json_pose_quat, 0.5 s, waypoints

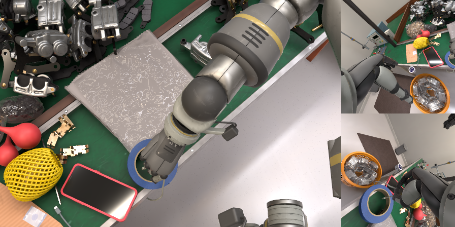R 522 -230 118, 25 -13 -96, 43 90 -1, 0, tips 15 34 91, 16 45 92, 5 38 54, -9 36 48, -18 35 44. L 509 -35 281, 0 0 -100, -100 0 0, 81, tips 13 10 103, 18 -89 104, 3 -90 105, -11 -90 102, -24 -88 86. Camera 483 -43 849, 3 -38 -93, -100 -6 -1
{"right": {"position": [0.522, -0.230, 0.118], "rotation": [0.138, 0.218, 0.966, -0.037], "gripper": 0.000, "thumb": [0.015, 0.034, 0.091], "index": [0.016, 0.045, 0.092], "middle": [0.005, 0.038, 0.054], "ring": [-0.009, 0.036, 0.048], "little": [-0.018, 0.035, 0.044]}, "left": {"position": [0.509, -0.035, 0.281], "rotation": [0.000, 0.708, -0.707, 0.000], "gripper": 0.081, "thumb": [0.013, 0.010, 0.103], "index": [0.018, -0.089, 0.104], "middle": [0.003, -0.090, 0.105], "ring": [-0.011, -0.090, 0.102], "little": [-0.024, -0.088, 0.086]}}

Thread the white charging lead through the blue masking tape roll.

{"right": {"position": [0.506, -0.247, 0.085], "rotation": [0.077, 0.112, 0.991, -0.011], "thumb": [0.015, 0.039, 0.089], "index": [0.016, 0.041, 0.090], "ring": [-0.009, 0.035, 0.048]}, "left": {"position": [0.509, -0.034, 0.281]}}
